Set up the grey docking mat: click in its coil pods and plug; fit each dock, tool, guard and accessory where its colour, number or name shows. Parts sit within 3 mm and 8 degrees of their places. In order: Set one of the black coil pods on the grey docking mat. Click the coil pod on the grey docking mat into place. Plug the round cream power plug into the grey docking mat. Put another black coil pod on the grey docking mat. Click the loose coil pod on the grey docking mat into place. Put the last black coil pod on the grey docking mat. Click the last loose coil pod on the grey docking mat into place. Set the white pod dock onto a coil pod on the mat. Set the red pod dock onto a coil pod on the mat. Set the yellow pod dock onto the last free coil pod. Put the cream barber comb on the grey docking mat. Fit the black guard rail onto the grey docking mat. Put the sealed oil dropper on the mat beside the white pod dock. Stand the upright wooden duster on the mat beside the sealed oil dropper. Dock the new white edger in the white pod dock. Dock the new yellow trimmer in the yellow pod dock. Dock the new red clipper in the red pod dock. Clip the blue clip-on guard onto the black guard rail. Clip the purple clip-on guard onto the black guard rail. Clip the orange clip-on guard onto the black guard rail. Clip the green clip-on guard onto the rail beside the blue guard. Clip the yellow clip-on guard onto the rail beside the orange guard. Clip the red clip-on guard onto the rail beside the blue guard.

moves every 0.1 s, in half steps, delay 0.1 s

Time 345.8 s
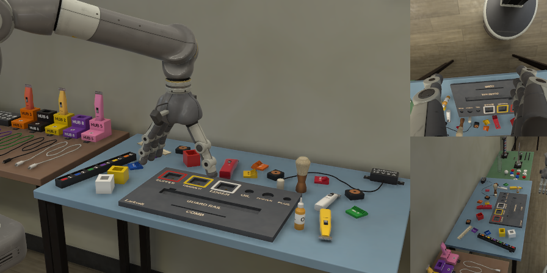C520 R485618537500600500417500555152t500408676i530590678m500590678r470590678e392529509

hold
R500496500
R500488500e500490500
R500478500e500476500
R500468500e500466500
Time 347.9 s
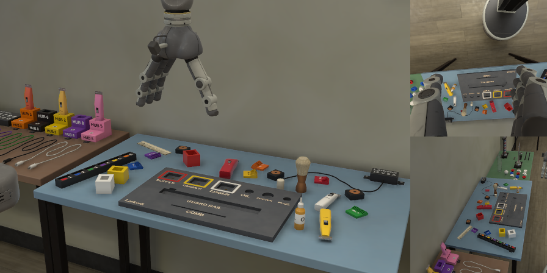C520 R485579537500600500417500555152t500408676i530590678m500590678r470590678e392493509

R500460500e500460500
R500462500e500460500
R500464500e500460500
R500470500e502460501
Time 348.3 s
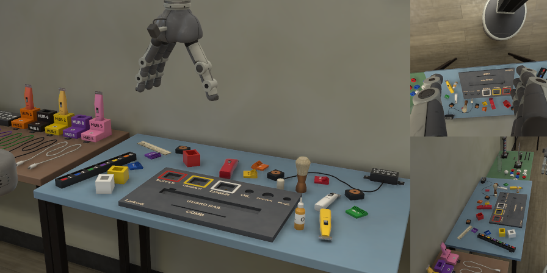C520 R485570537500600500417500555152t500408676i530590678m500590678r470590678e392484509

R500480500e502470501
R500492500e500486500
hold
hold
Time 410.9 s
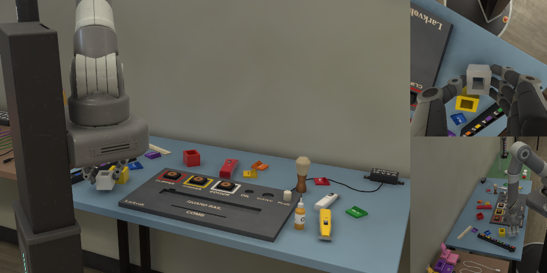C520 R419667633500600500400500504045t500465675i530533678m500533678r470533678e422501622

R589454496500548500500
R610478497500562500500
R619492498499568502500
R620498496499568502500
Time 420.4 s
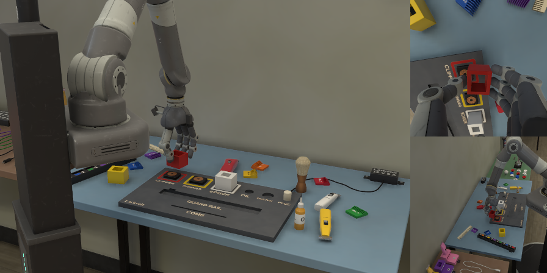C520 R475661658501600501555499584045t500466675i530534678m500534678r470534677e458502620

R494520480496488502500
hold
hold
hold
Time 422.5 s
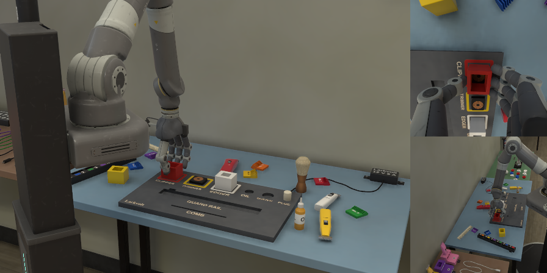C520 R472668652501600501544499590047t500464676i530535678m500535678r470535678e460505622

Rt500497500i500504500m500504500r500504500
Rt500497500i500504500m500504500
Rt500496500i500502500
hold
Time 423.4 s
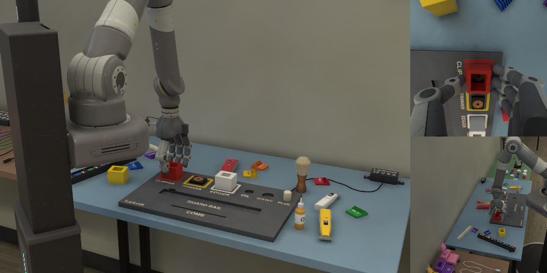C520 R472667652501600501544499590057t500459676i530539678m500539678r470539678e460505621

R449448499500492500500
R420452500498486499500
R395472499497482501500
R384490501499482502500
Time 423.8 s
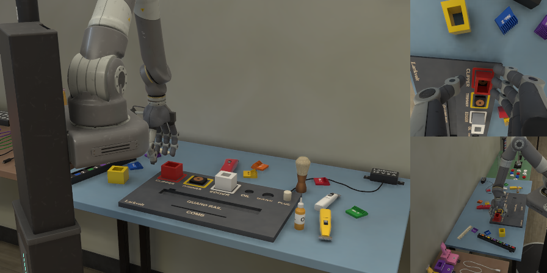C520 R459657652501600501537499593058t500459676i530539678m500539678r470539678e451497616

R382500500499482502500
R386508498499482502500
R396520497499482502500
R426530499499486502500
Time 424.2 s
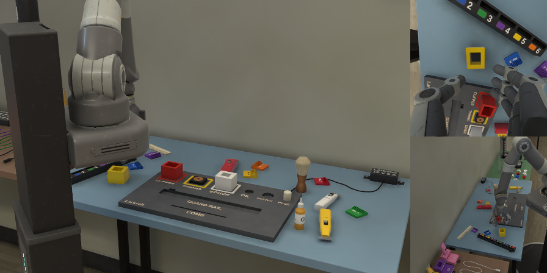C520 R433658651500600500524500597058t500459676i530539678m500539678r470539678e435495616

R464534501
R490526501
hold
hold
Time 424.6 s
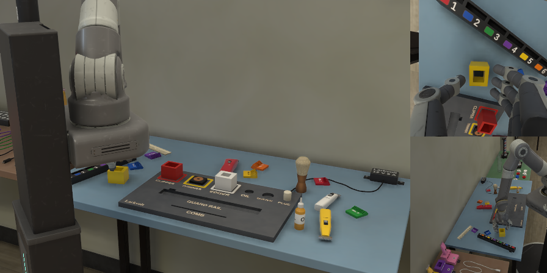C520 R425664651500600500519500598058t500459676i530539678m500539678r470539678e429500621

hold
hold
R503518499
R503534499
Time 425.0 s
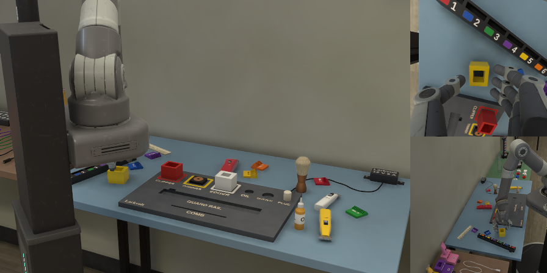C520 R425664651500600500519500598058t500459676i530539678m500539678r470539678e429500622

R502540501
R502534501
R500520500
hold
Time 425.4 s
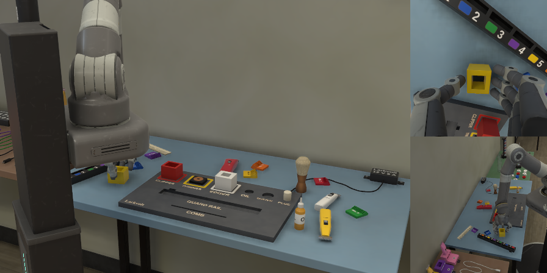C520 R426672651500600500519500598058t500459676i530539678m500539678r470539678e429506627

hold
hold
Rt500504500i500496500m500495500r500496500
Rt500511500i500489500m500489500r500489500
Rt500503500i500498500m500498500r500499500
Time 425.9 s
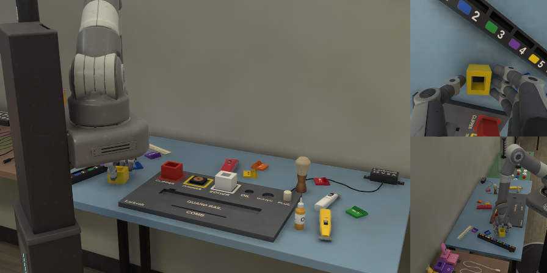C520 R426672652500600500519500598054t500460676i530538678m500537678r470537678e429507628

Rt500502500i500498500m500497500r500498500
Rt500503499i500499499m500497499
Rt500508498i500495499m500494498r500495499
Rt500512497i500493499m500493498r500493499
Rt500512497
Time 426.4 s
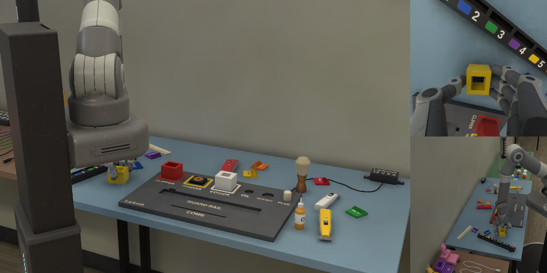C520 R426672652500600500519500598046t500464675i530533678m500533678r470534678e429507628

R500496500m500493499
R500484500
R503468499
R517446496
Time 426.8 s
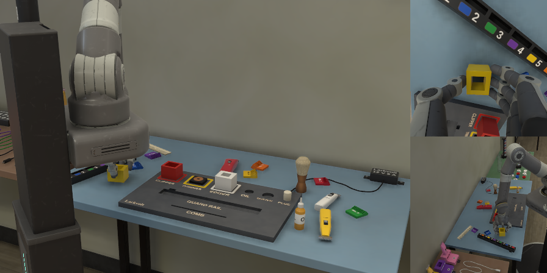C520 R426670652500600500519500598045t500464675i530533678m500533678r470533678e429506627

R535428493500502500500
R566434489500506500500
R594452485498510499500
R611472484498512499500
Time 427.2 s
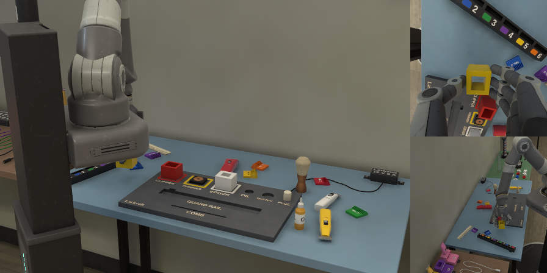C520 R437656650500600501522499597045t500464675i530533678m500533678r470533678e435495616

R614482483500512500500
R615488481499512502500
R614490483500512500500
R614490483498512499500
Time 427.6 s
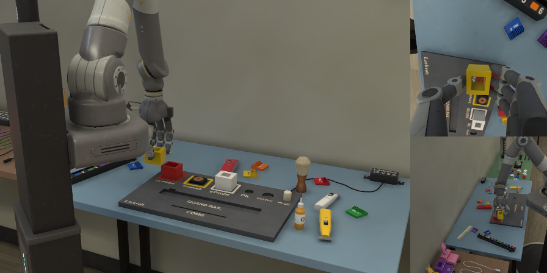C520 R462652646499600500531500595045t500464675i530533678m500533678r470533678e451492609

R612490482498512499500
R612500482500512500500
R605516485501510498500
R575540490499508497500
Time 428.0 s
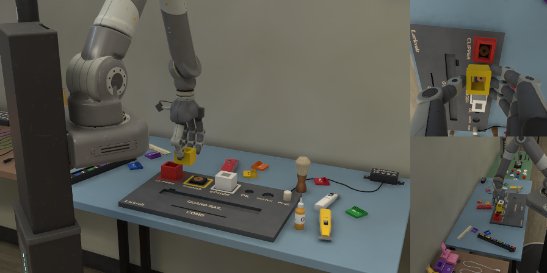C520 R487652642499600500540500592045t500464675i530533678m500533678r470533678e466493604

R538558495
R513552498500502500500
R503536499
R498518499501500498500
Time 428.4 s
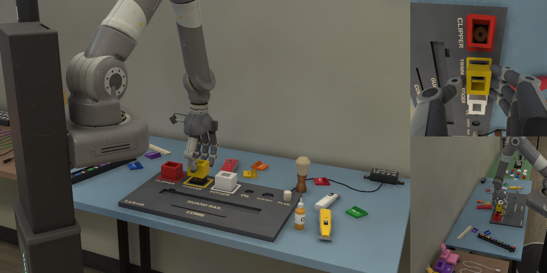C520 R495662641499600500543501590045t500464675i530533678m500533678r470533678e475501609

hold
hold
hold
hold
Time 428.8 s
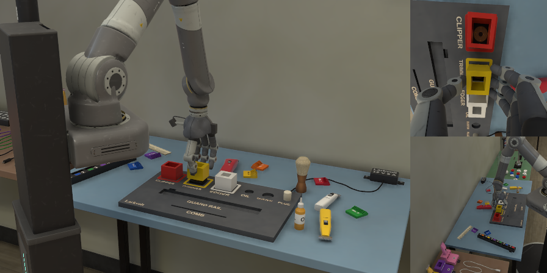C520 R495664641500600500543500590045t500464675i530533678m500533678r470533678e476503611

hold
R500504500
R500510500501502498500
R500512500
R500512500
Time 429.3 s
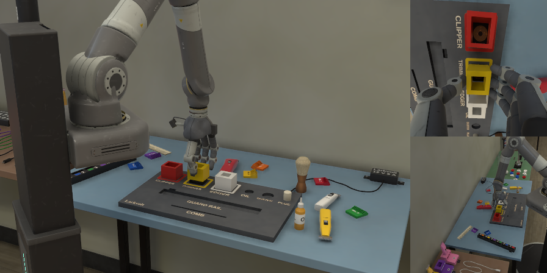C520 R495665641500600500543500590045t500464675i530533678m500533678r470533678e476503612

R502512501
R500512500
R500508500
hold
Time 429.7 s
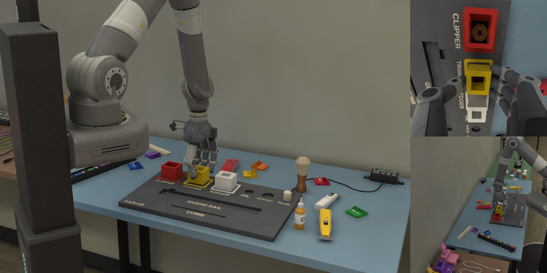C520 R495668642500600500543500590045t500464675i530533678m500533678r470533678e477505613

hold
Rt500508498i500496499m500495499r500496499
Rt500503500i500499500m500498500r500499500
Rt500499500i500501500m500501500r500501500
Rt500498500i500502500m500502500r500502500
Rt500497500i500503500m500503500r500503500
Rt500496500i500504500m500504500r500504500
hold
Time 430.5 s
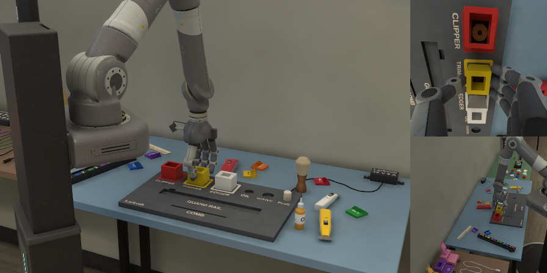C520 R495668642500600500543500590050t500462676i530535678m500535678r470535678e477506614

Rt500498500i500503500m500503500r500503500
hold
Rt500499500
R498498499i500501500
R498486499
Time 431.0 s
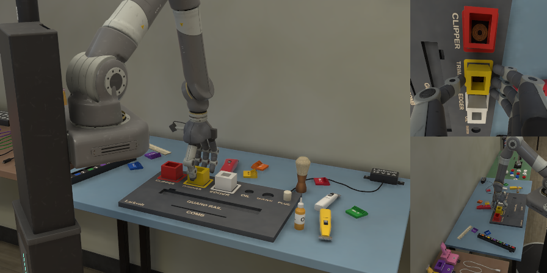C520 R495668642500600500543500590057t500459676i530539678m500539678r470539678e477506614

R500472500
R500464500
R501468498
R500480500
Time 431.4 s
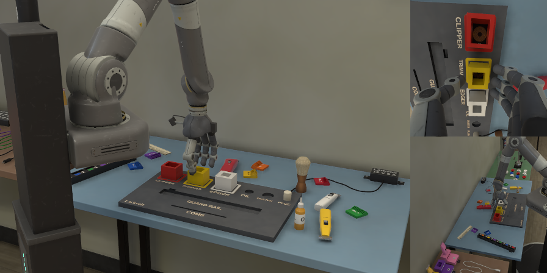C520 R495662642500600501543499590057t500459676i530539678m500539678r470539678e475502611

hold
R502500501
hold
hold
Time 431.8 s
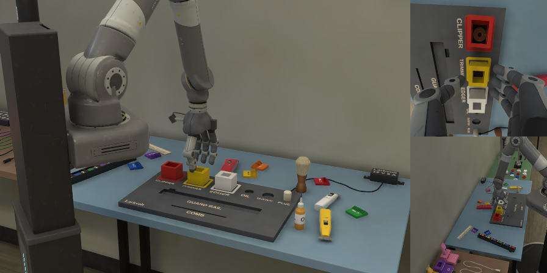C520 R495661642500600500543500590057t500459676i530539678m500539678r470539678e474500609

hold
Rt500497501i500505501m500503500r500505501
Rt500485505i500520502m500515503r500520502
Rt500466505i500552498m500533504r500552498
Rt500456500i500570485m500543500r500570485
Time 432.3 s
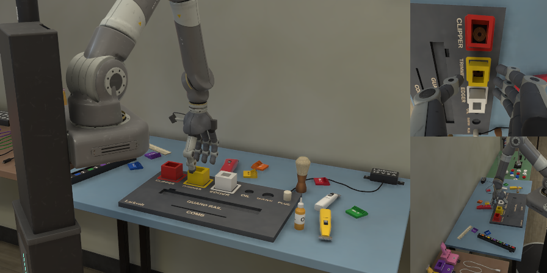C520 R495661642500600500543500590075t500450679i530552680m500548681r470552680e474500609

Rt500467497i500560477m500535496r500560477
Ri500527486r500527486
Rt500488496i500514489r500515489
Rt500493498i500508494m500503499
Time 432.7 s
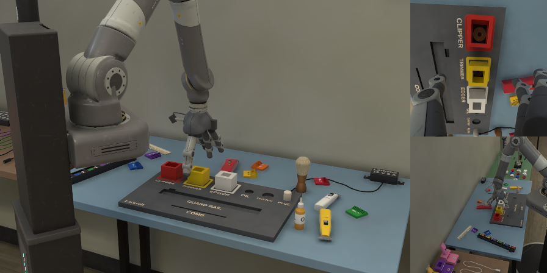C520 R495661642500600500543500590152t500413678i530618663m500589679r470618663e474500609

hold
R499492502t500507499m500492500
R498480503t500512500m500488500r500501499
R492474514500502500500t500510499m500489500
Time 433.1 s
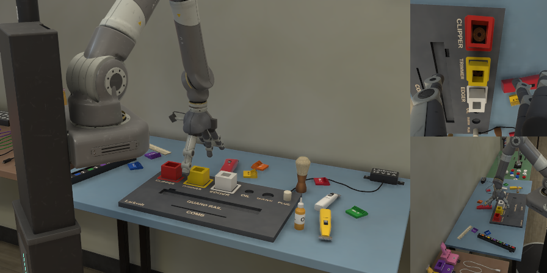C520 R495659642500600500543499590149t500413677i530625657m500585679r470624658e474500609

R484476530500504500500t500509499m500490499
R478484543500504500500t500507499m500489499
R475494548500506500500t500507500m500489500
R474500545t500507500m500488500
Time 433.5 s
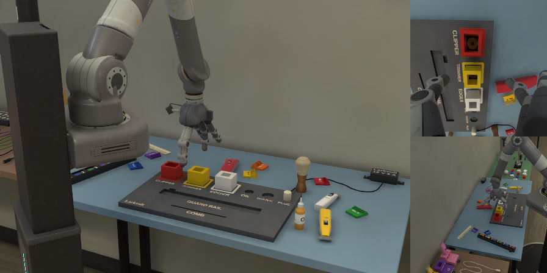C520 R491655649500600500546499589123t500424676i530625657m500570678r470623658e469497609

R474504545500504500500t500507500m500487500
R475506548500506500500t500508500m500488500
R475508548500506500500t500508499m500488500
R476510546502506501500t500509500m500488497
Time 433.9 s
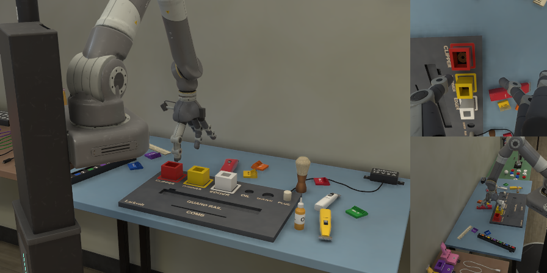C520 R485656660501600500550500587100t500432676i530625657m500555678r470623658e464500615

R477510545502504501500t500509499m500488492
R477510545500504500500t500510500m500487486
R476510546500506500500t500510500m500488486
R474510545t500510500m500496492
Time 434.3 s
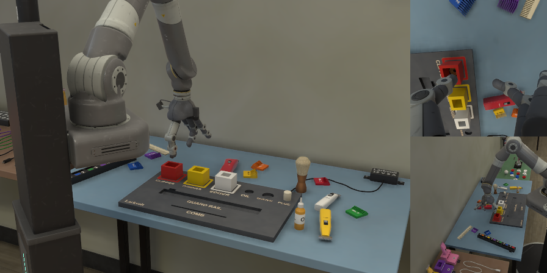C520 R480658670500600500553500585072t500442676i530625657m500538667r470623658e461504621

R474508545502504501500t500511496m500497496
R476508546502506501500t500512490m500498498e474520526
R476510546500506500500t500512485e472522527
R476510546501504498500t500512486e480524525
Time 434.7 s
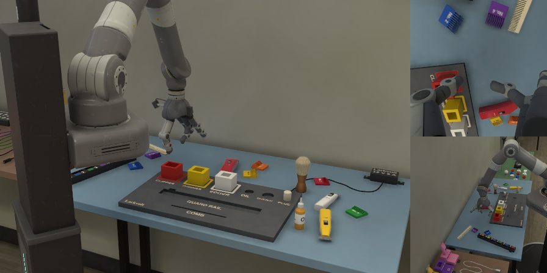C520 R474660680500600500557500582053t500457670i530625657m500533660r470623658e456509627

R476510546501504498500t500506497i500499501m500496499r500501499
R476508546500506500500t500496504i500499500m500499500
R474510545502506501500t500498499i500500499r500502498
R476510546502504501500t500501495i500501499r500502498
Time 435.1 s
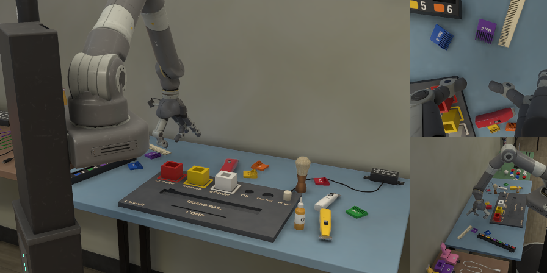C520 R469663691500600500560500580045t500462663i530623658m500531660r470622659e452515632

R477510545500504500500t500504495
R478508547501506498500t500501500i500499501m500497499r500502498
R476510546t500503500i500494505m500493497r500499501
R477510545502504501500t500499500i500500501m500499500r500503497
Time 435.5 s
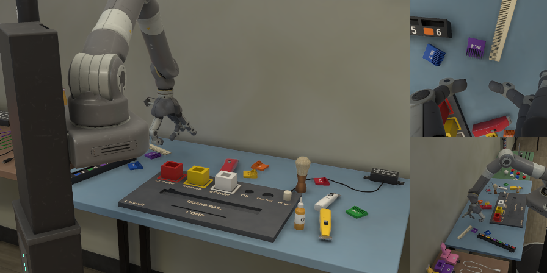C520 R464665701500600500563500577042t500465659i530624657m500530659r470622660e448521637

R476508546502506501500t500502498i500498502m500498500r500501499
R474508545500506500500t500501499i500503498m500505502r500504496
R474510545500504500500r500505496
R476510546502506501500
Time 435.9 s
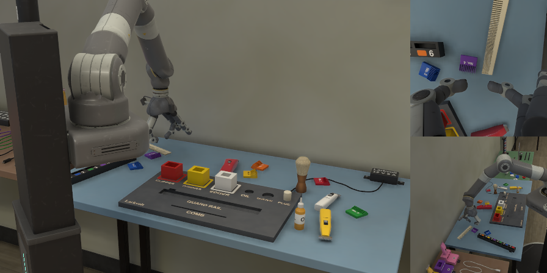C520 R458667711500600499566500575040t500466658i530624658m500529660r470621660e444528642

R476510546503506499500r500503497
R476512546501504498500
R477514545500504500500
R478518543502506501500
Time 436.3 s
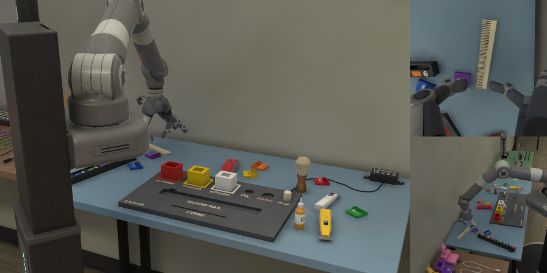C520 R453670722500600500569500572042t500466658i530625657m500531660r470625657e440537646

R479524541
R484528530500502500500
R492530516500502500500
R497524505
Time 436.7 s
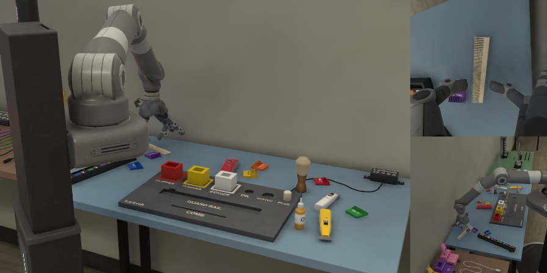C520 R449675730500600499571501570042t500466658i530625657m500531660r470625657e438548649

R499510502
R500500500503500499500
hold
hold
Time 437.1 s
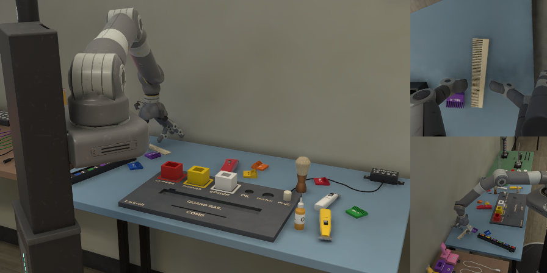C520 R448678730500600500572500570042t500466658i530625657m500531660r470625657e438551650

R500508500
R500518500
R501522498
R503518499
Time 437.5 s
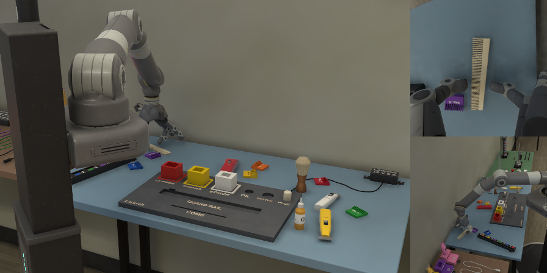C520 R448680730500600500571500570042t500466658i530625657m500531660r470625657e438552650

R502510501
hold
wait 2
Rt500509500m500492500
Rt500502500m500498500
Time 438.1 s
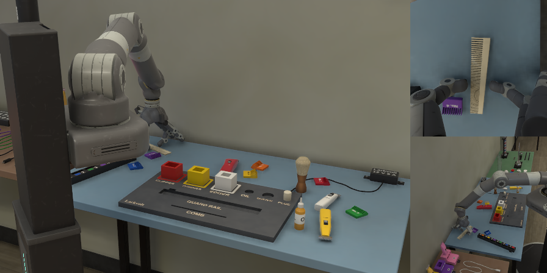C520 R449682730500600500571500570042t500466658i530625657m500531660r470625657e438555651

Rt500502500i500497503m500497499r500495504
Rt500503500i500499500m500495500r500500501
Ri500500499m500495500r500501499
Rt500504500i500502498m500495500
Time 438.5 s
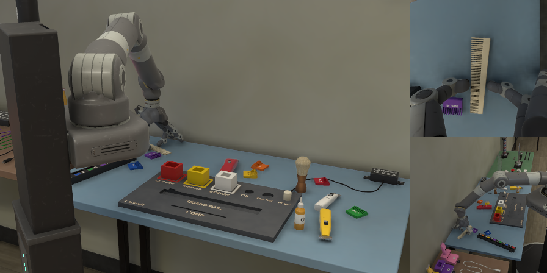C520 R449682730500600500571500570033t500470658i530623659m500526660r470622659e438555651

Rt500504500m500495500
hold
Rt500499500m500499500
Rt500500498i500496504m500498498r500496503
Ri500493506r500494505
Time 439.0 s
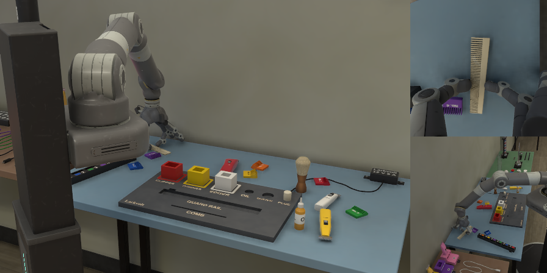C520 R449682730500600500571500570025t500474659i530625657m500522660r470624657e438555651

R499500497t500502499i500493506m500497499r500494505
Rr500495504
Ri500495504r500494504
R500500500r500494504
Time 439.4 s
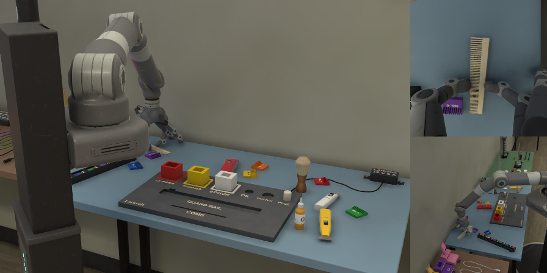C520 R449682730500600500571500570024t500473658i530618663m500521660r470618662e438554651

R500492500
R499480497499502502500
R509462485499514502500r500497502
R526446462500534500500
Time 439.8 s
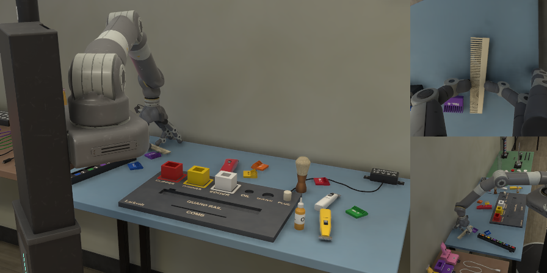C520 R449680730500600500572500570024t500473658i530615665m500521660r470613666e438553650

R542446436500554500500
R553460418500570500500
R559474407499578502500
R560480406497582501500
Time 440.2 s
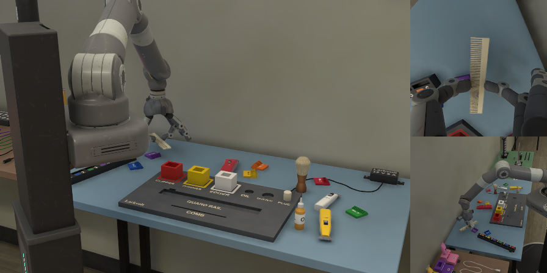C520 R457670717500600501593500537024t500473658i530614666m500521660r470611667e439534645

R561482404497584501500
R561482404498582499500
R561482404498582499500
R560482406499582502500
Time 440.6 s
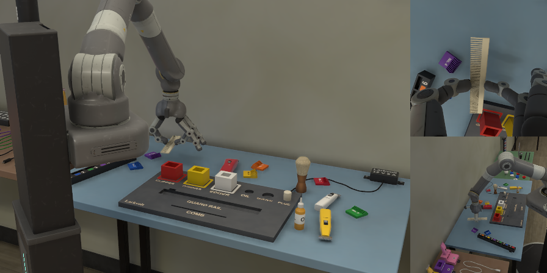C520 R471666696500600501596500473024t500473658i530614666m500521660r470611667e440521638

R561482404499582502500e504468479
R561482404498582499500e500474481
R559482405498582499500
R561482404497582501500
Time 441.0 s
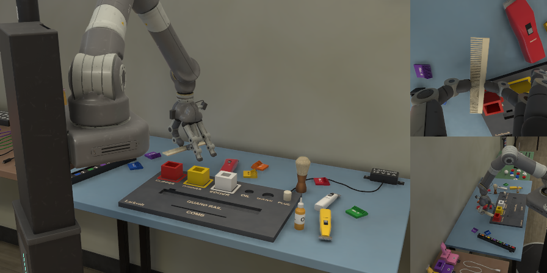C520 R484661674500600501560501420024t500473658i530614666m500521660r470611667e441513633

R563484405497582501500
R562484407498582499500
R558490406498578499500
R556500410500576500500
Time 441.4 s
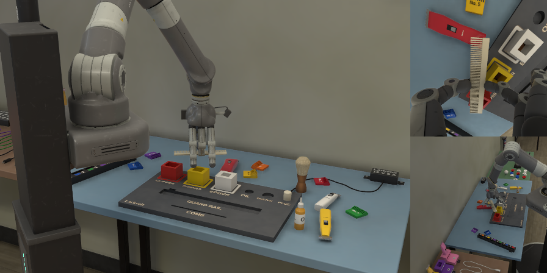C520 R498658653500600501500501400024t500473658i530614666m500521660r470611667e445508629

R544518433500558500500
R523542467497526501500
R505548491497506501500
R499536502
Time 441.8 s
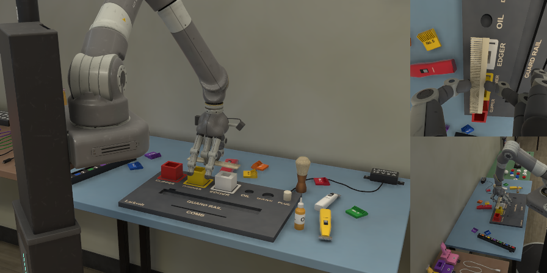C520 R508662638500600501458500409024t500473658i530614666m500521660r470611667e453511630

R498518499
R498506499
hold
hold
